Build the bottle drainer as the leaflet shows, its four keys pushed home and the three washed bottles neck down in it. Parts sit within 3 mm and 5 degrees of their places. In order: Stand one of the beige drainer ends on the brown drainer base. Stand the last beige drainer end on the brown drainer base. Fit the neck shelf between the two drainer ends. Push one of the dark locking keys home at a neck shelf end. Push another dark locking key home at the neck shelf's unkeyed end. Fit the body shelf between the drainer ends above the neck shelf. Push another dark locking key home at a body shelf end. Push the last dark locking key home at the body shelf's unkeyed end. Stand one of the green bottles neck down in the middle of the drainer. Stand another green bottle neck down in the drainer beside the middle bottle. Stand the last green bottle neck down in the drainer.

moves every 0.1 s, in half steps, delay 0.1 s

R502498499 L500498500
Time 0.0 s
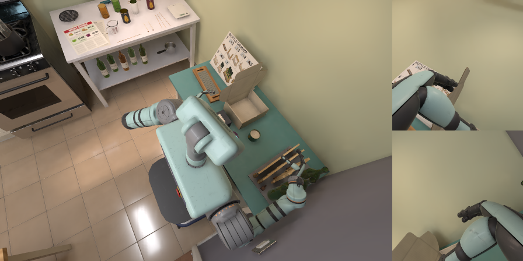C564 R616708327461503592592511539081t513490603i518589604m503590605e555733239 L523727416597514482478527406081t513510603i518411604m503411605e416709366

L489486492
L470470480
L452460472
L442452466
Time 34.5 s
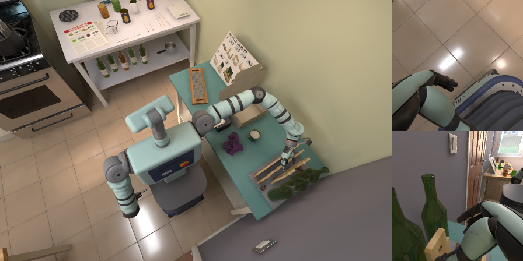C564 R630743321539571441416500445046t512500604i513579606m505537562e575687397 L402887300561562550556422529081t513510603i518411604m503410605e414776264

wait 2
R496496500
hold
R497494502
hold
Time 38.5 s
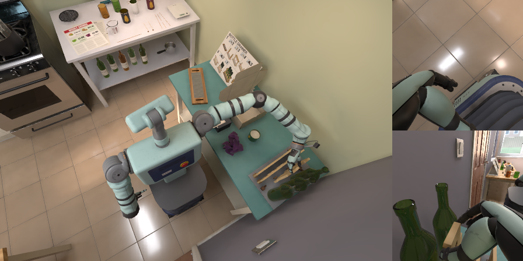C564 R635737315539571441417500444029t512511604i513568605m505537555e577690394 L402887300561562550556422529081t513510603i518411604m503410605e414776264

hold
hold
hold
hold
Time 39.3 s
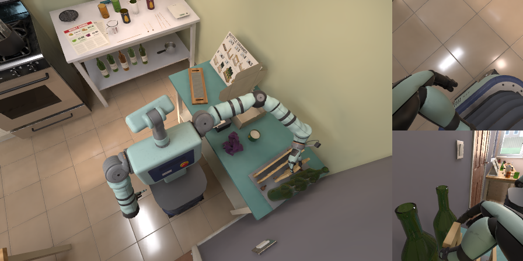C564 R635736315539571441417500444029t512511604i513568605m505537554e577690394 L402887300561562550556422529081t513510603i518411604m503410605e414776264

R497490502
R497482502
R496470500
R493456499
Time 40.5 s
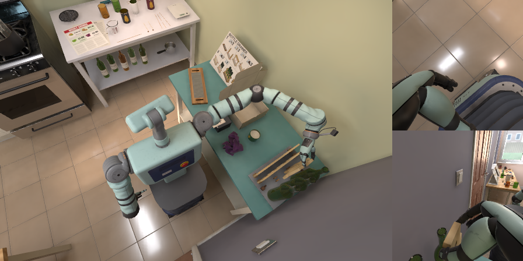C564 R629695316541571443420499441029t512511604i513568605m505537554e571682400 L402887300561562550556422529081t513510603i518411604m503410605e414776264

R438412544498478501500
R428426556498474501500
R423440566498470501500
R418452575498468501500
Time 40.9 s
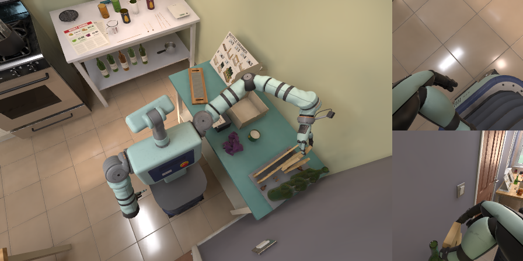C564 R615677326551571451433498426029t512511604i513568605m505537554e556674416 L402887300561562550556422529081t513510603i518411604m503410605e414776264

R415462582499468503500
R417470585501470502500
R418478587501470502500
R419482589499470503500
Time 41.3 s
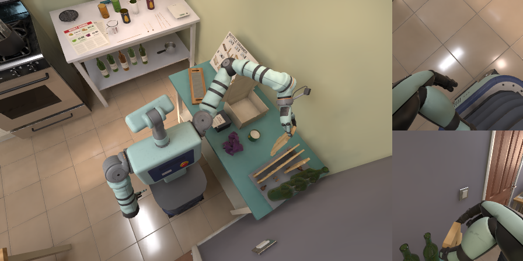C564 R597670345562571465453497412029t512511604i513568605m505537554e529670431 L402887300561562550556422529081t513510603i518411604m503410605e414776264

R420486591499470503500
R420490591501470502500
R422492590501470502500
R425494590501470502500
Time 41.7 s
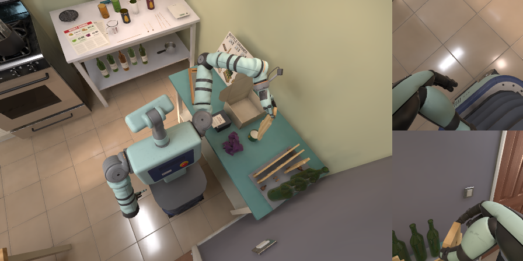C564 R579668366568570480476496403029t512511604i513568605m505537554e499675436 L402887300561562550556422529081t513510603i518411604m503410605e414776264

R426496592501470502500e385542491
R426500592499470503500e394546483
R428502593499470503500e401548475
R429504595501470502500
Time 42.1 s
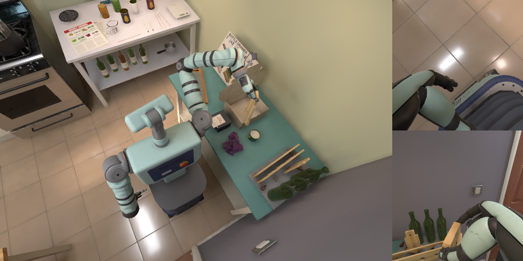C564 R563668388571570496500495400029t512511604i513568605m505537554e474687433 L402887300561562550556422529081t513510603i518411604m503410605e414776264

R429506595501470502500
R431506594501470502500
R431508594501470502500
R432510595501470502500t503522496m500501499
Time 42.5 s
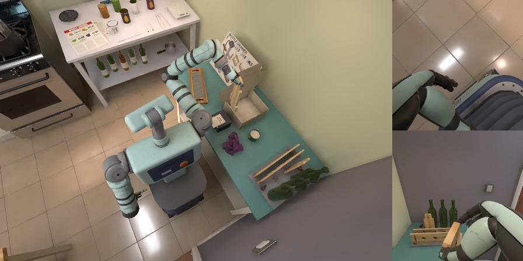C564 R546670410570570512523494403029t512511604i513568605m505537554e458696424 L402887300561562550555422529081t513510603i518411604m503410605e414776264

R435514596499468503500e461532467
R436516595499468503500e486546492
R437518597501470502500e505556509
R438520599501470502500e510550510
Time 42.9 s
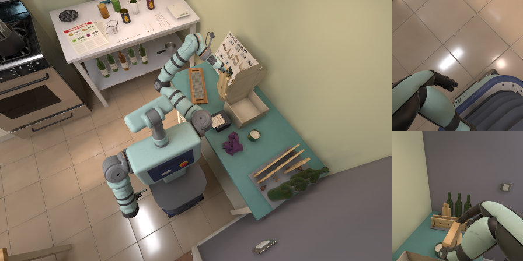C564 R533674429566571526543493410029t513511605i513568605m505538553e453703420 L402887300561562550555422529081t513510603i518411604m503410605e414776264

R441520599501468502500e508540507
R442522597501468502500e511534508
R442526597501468502500e506526503
R446530599501468502500e503518501
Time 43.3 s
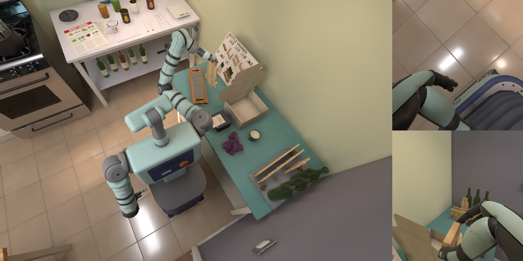C564 R516680454557571541565493424029t514511605i513568605m505538553e455715422 L402887300561562550555422529081t513510603i518411604m503410605e414775265

R447532601501468502500e504514503
R448534600501468502500e511516508
R452536598503468501500
R456540598503468501500
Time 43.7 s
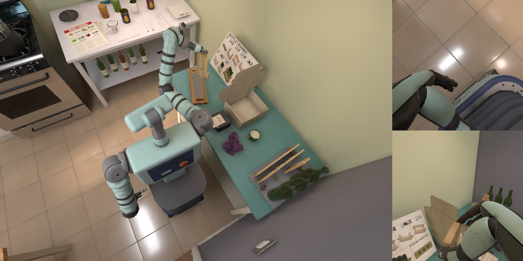C564 R503688477545572553581492442029t514511605i513568605m505538553e458719424 L402887300561562550555422529081t513510603i518411604m503410605e414775264

R459544599501466502500
R463548598501466502500
R470554597503466501500
R474558597503466501500e551526529
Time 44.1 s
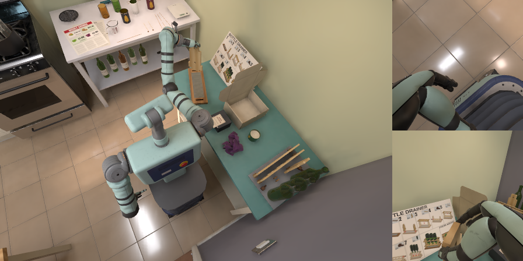C564 R493700500531572562593491464029t514511605i513568605m505538553e465723429 L402887300561562550555422529081t513510603i518411604m503410605e414775264

R483566592501468502500
R493572589501468502500
R502574581503468501500
R510576575503470501500
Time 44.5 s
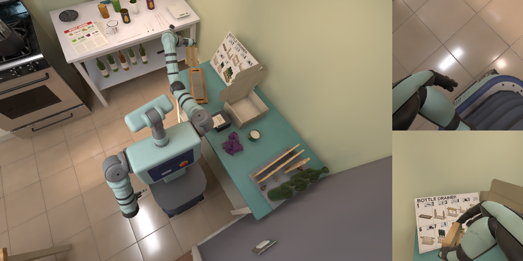C564 R489716521516572567599491487029t514511605i513568605m505538553e475728434 L402887300561562550555422529081t513510603i518411604m503410605e414775264

R517576564504474503500t501521496
R521574550504478503500
R521564537503482501500
R519554526501488502500
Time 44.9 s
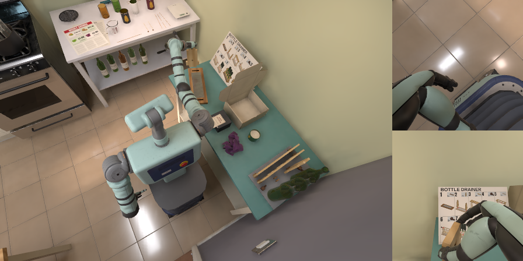C564 R491734534503572569599491505029t514511605i513568605m505538553e482733435 L402887300561562550555422529081t513510603i518411604m503410605e414775264

R516538516501494502500
R511524508503496501500
R507514501
R503506498
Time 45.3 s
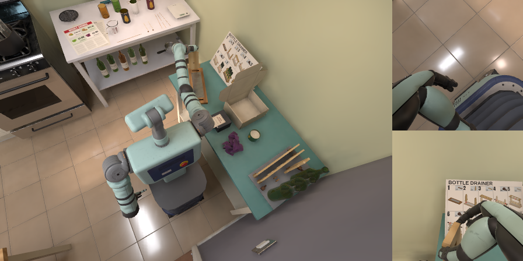C564 R493742538499572570599491510029t514511605i513568605m505538553e484736435 L402887300561562550555422529081t513510603i518411604m503410605e414775264

hold
hold
Rt500521496
hold
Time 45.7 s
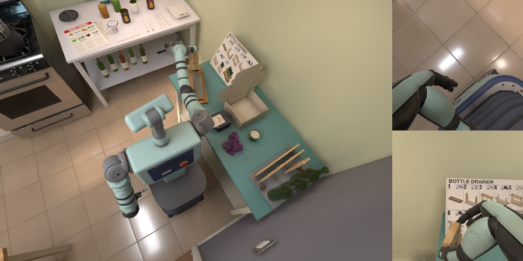C564 R493743538499572570599491510029t514511605i513568605m505538553e485736435 L402887300561562550555422529081t513510603i518411604m503410605e414775264

hold
hold
R503496496
R506496494
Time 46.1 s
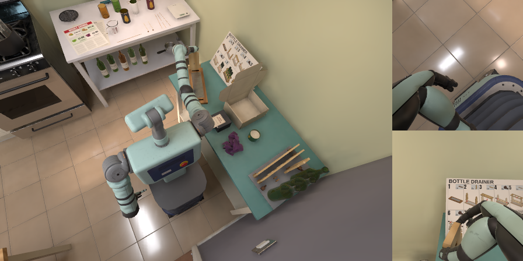C564 R494743538499572570599491510029t512511604i513568605m505538553e485737435 L402887300561562550555422529081t513510603i518411604m503410605e414775264

hold
hold
R503498498
hold
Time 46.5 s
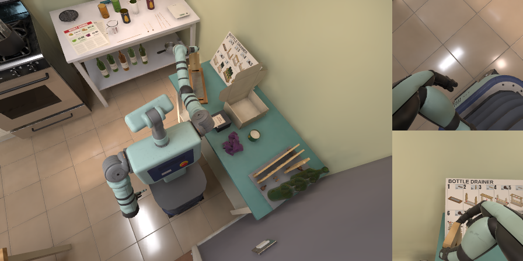C564 R494743537499572570599491510029t512511604i513568605m505538553e485737434 L402887300561562550555422529081t513510603i518411604m503410605e414775264

R505500497
R508502498
R508502498
R508502498
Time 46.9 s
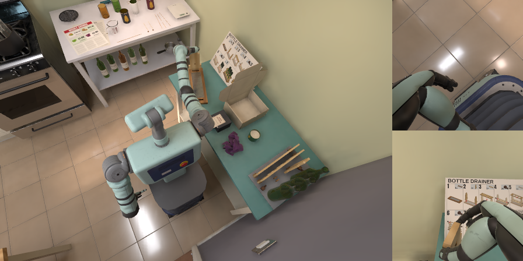C564 R495744538499572570599491510029t512511604i513568605m505538553e485738434 L402887300561562550555422529081t513510603i518411604m503410605e414775264

R506502499
hold
R503496496
hold
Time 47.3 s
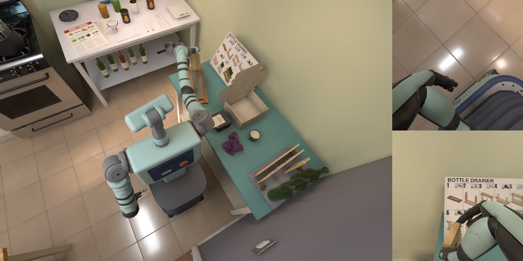C564 R496745538499572570599491510029t512511604i513568605m505538553e486739434 L402887300561562550555422529081t513510603i518411604m503410605e414775264

R501496497
hold
hold
Rt503521496
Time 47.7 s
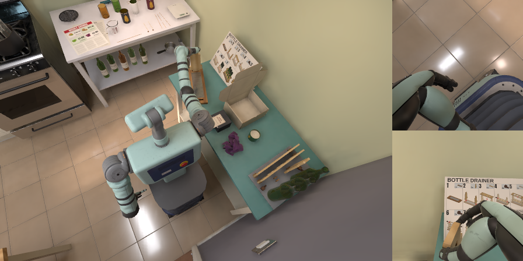C564 R497745538499572570599491510029t512511604i513568605m505538553e486739434 L402887300561562550555422529081t513510603i518411604m503410605e414775264

hold
hold
hold
hold
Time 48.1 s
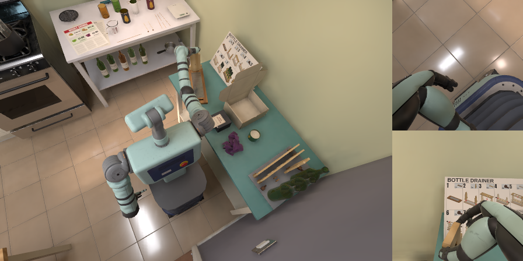C564 R497745538499572570599491510029t513511604i513568605m505538553e486739434 L402887300561562550555422529081t513510603i518411604m503410605e414775264

hold
hold
hold
hold
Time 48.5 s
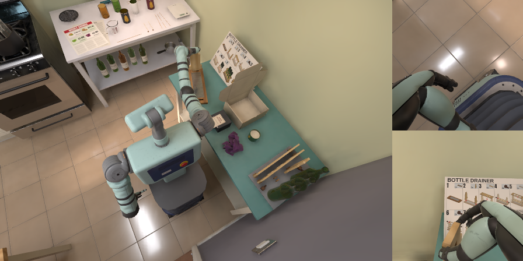C564 R497745538499572570599491510029t513511604i513568605m505538553e486739434 L402887300561562550555422529081t513510603i518411604m503410605e414775264

hold
hold
hold
hold
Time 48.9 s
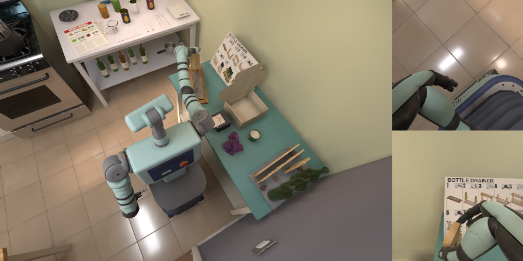C564 R497745538499572570599491510029t513511604i513568605m505538553e486739434 L402887300561562550555422529081t513510603i518411604m503410605e414775264

hold
hold
hold
hold
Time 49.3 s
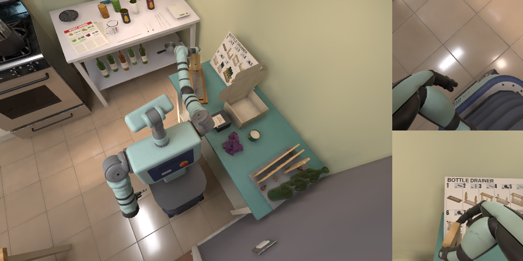C564 R497745538499572570599491510029t513511604i513568605m505538553e486739434 L402887300561562550555422529081t513510603i518411604m503410605e414775264

hold
hold
hold
hold
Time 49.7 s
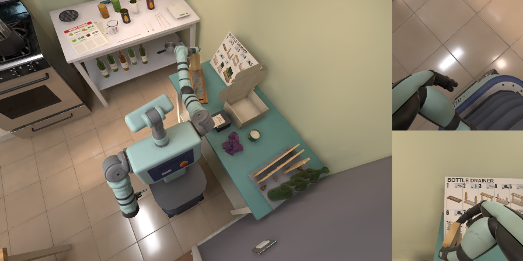C564 R497745538499572570599491510029t513511604i513568605m505538553e486739434 L402887300561562550555422529081t513510603i518411604m503410605e414775264

hold
hold
hold
R501498497
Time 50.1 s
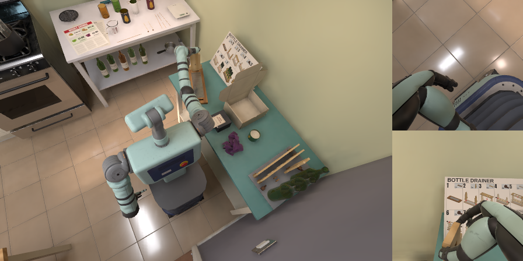C564 R497745538499572570599491510029t513511604i513568605m505538553e486739434 L402887300561562550555422529081t513510603i518411604m503410605e414775264

R501502497
R501504497
R501502497
hold
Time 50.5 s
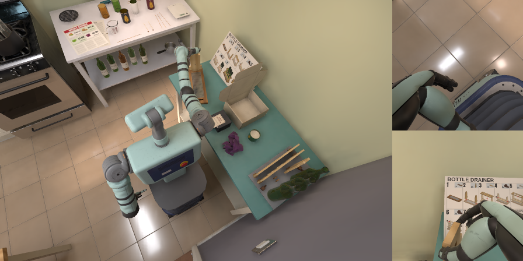C564 R497746538499572570599491510029t513511604i513568605m505538553e486739434 L402887300561562550555422529081t513510603i518411604m503410605e414775264

Rt501521496
R501496497
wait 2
R498498497
R496500497500498500500
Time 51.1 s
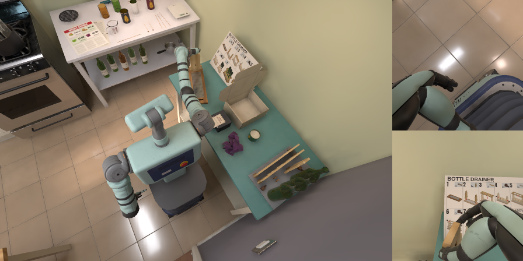C564 R496747538499572570599491510029t513511604i513568605m505538553e486739434 L402887300561562550555422529081t513510603i518411604m503410605e414775264

R502502499499498503500
R508502498500500504500
R512502498500500504500
R513502499498500505500
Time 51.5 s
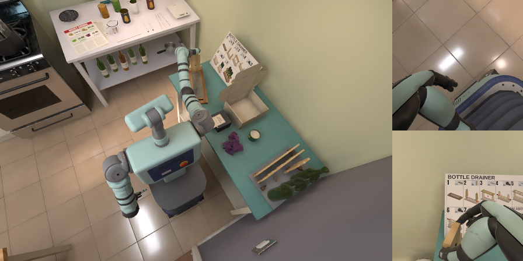C564 R497748538497572569599494511029t513511604i513568605m505538553e487740434 L402887300561562550555422529081t513510603i518411604m503410605e414775264

R512504500498500505500
R510506501498500505500
R510506501498500505500
R509504500
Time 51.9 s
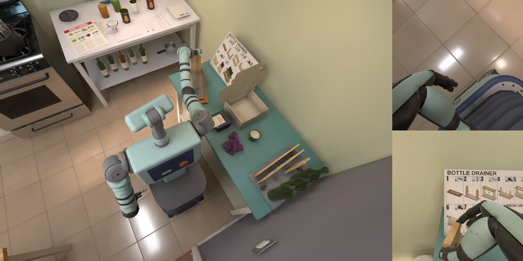C564 R499750539494573568599498511029t513511604i513568605m505538553e488740434 L402887300561562550555422529081t513510603i518411604m503410605e414775264

R506502499
hold
R501498497
hold
Rt500516498i501484498
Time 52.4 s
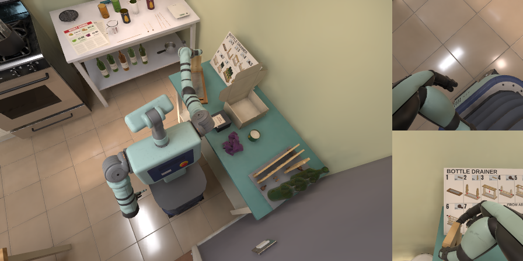C564 R500751539494573568599498511031t513510605i513569606m505538553e488740434 L402887300561562550555422529081t513510603i518411604m503410605e414776264

Rt500506500i500494500
Rt500499500i500501500
Rt500499500i500501500
Rt500498500i500502500
Rt500498500i500502500
Rt500494500i500505500m500500501
Rt500490500i500509500m500499504
Rt500492500i500507500m500500505
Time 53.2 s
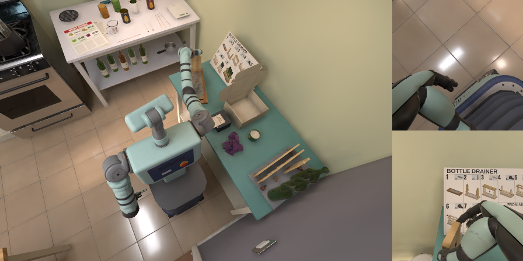C564 R500751539494573568599498511035t513508605i513572606m505538553e488740434 L402887300561562550555422529081t513510603i518411604m503410605e414776264

Rm500500505
R501494497m500500505
R502482492m500499504
R502468487m500499504
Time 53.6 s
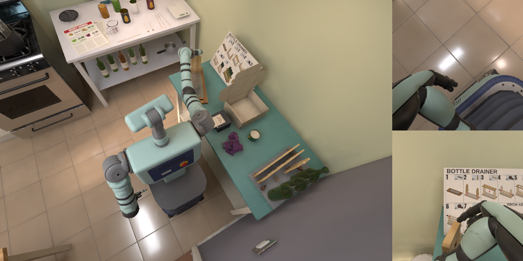C564 R500750538494573568599498511046t513500605i513579606m505537559e488740434 L402887300561562550555422529081t513510603i518411604m503410605e414776264

R502460483
R502458483
R500464488
R502472495
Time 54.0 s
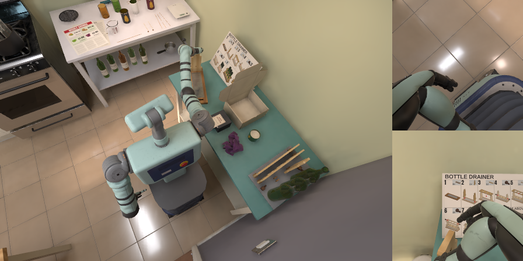C564 R500742535493573569599498511046t513499605i513579606m505537562e486740434 L402887300561562550555422529081t513510603i518411604m503410605e414775264

R501484497
hold
hold
R503494498
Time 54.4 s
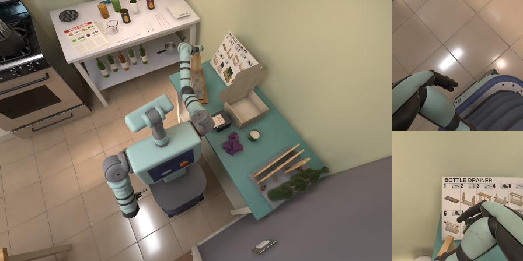C564 R500740535494573568599498511046t513499605i513579606m505537563e486739434 L402887300561562550555422529081t513510603i518411604m503410605e414776264

R529468502506504494500
R594406509517514477500e519472517
R681320500530528451500e536450528
R756244458536544429500e561430535
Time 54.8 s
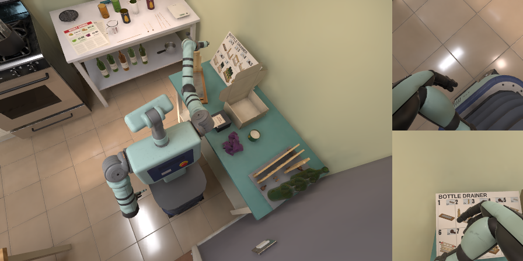C564 R523718537515563576598478499046t513499605i513579606m505537563e491733438 L402887300561562550555422529081t513510603i518411604m503410605e414776264

R806194388532562413500e581412535
R816188307514580407500e598400528
R794220239493592414500e608398513
R755278206471596432500e613404497
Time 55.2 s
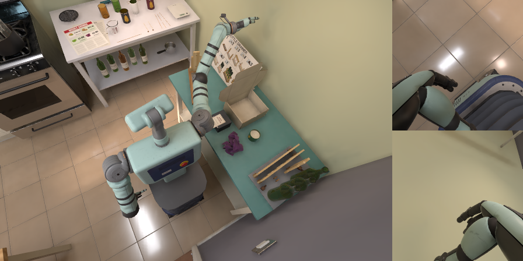C564 R592652498582523552551428452046t513499605i513579606m505537563e511710444 L402887300561562550556422529081t513510603i518411604m503410605e414775264

R706350213457590455500e608420483
R658416254453574478500e592440476
R611460314458554491500e571460476
R563486387472532500500
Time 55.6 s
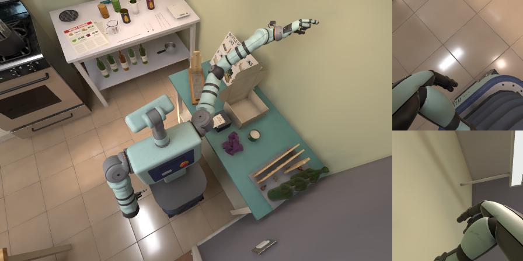C564 R630631443599512495509407466046t513499605i513579606m505537563e530695440 L402887300561562550556422529081t513510603i518411604m503410605e414776264

R524494450488514500500
R502496487497504499500
R496496497
hold
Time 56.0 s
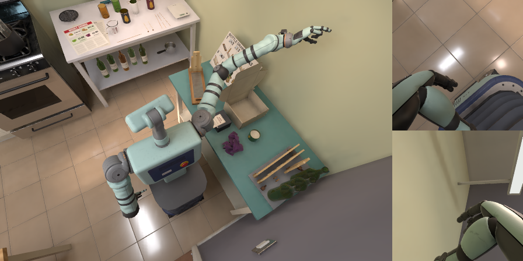C564 R633630437599512488508405470046t513499605i513579606m505537563e532694439 L402887300561562550556422529081t513510603i518411604m503410605e414775265

hold
hold
hold
R496496497
hold
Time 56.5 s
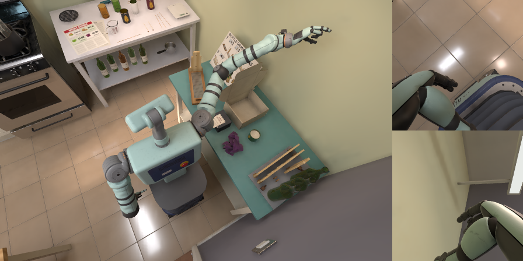C564 R633630437599511488507405470046t513499605i513579606m505537563e532694439 L402887300561562550556422529081t513510603i518411604m503410605e414775265

hold
hold
R500496491500502500500
R516496463492510502500
R550502410474522507500
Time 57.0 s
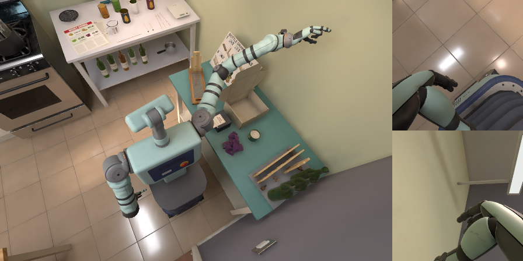C564 R633630437599511488507405470046t513499605i513579606m505537563e532694439 L402887300561562550556422529081t513510603i518411604m503410605e414775265

R588524345456534520500
R616564290441542538500
R626624255429540561500e589460434
R616700245423528584500e595468419
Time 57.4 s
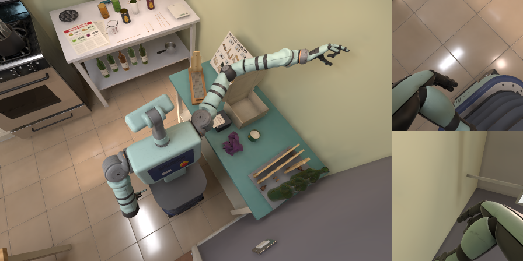C564 R655641398587519454524403505046t513499605i513579606m505537563e550686428 L402887300561562550556422529081t513510603i518411604m503410605e414775265

R584776258432510607500e594476406
R530814300447490614500e582490406
R474818352467476613500
R436776405487472599500
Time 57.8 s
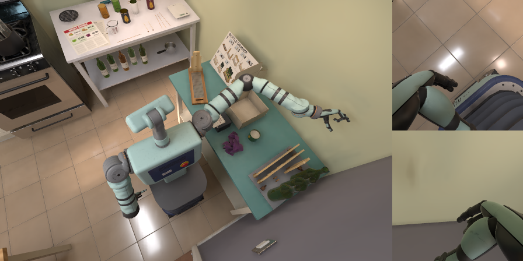C564 R668704348558549435582460542046t513499605i513579606m505537563e568685408 L402887300561562550556422529081t513510603i518411604m503410605e414776264

R427700451500476573500
R448608481505484541500
R479536496503494517500
hold
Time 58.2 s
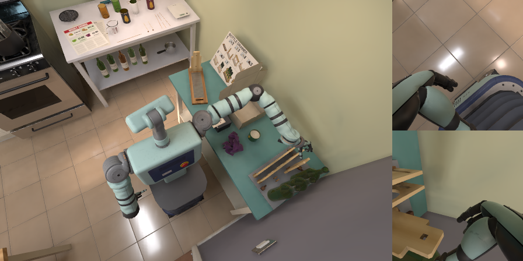C564 R656743338540570441583500556046t513499605i513579606m505537563e573687400 L402887300561562550556422529081t513510603i518411604m503410605e414776264

R498494501
hold
R497494499
hold
